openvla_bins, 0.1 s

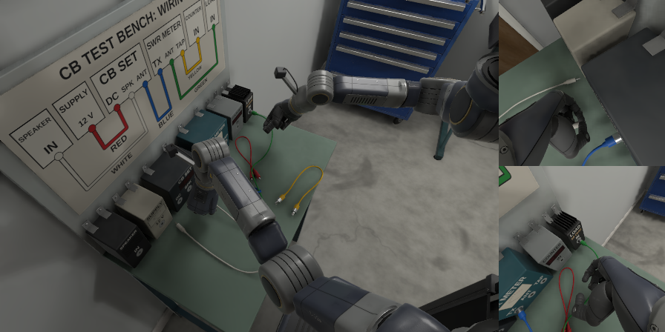R 45 -114 901, -63 69 36, 6 -43 90, 12, tips 17 28 106, 17 66 108, 6 43 74, -10 40 66, -21 39 60. L -129 92 827, 8 10 99, 41 -91 6, 0, tips 19 -38 106, 20 -50 107, 7 -44 69, -10 -42 61, -22 -40 55. Base. Camera 1602, -1 -60 -80

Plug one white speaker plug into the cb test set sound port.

128 128 128 128 128 128 33 128 128 128 128 128 128 128 128 128 128 128 128 128 128 128 128 128 128 128 128 128 0 128 128 128 128 128 128 128 128 128 128 128 128 128 128 128 128 128 128
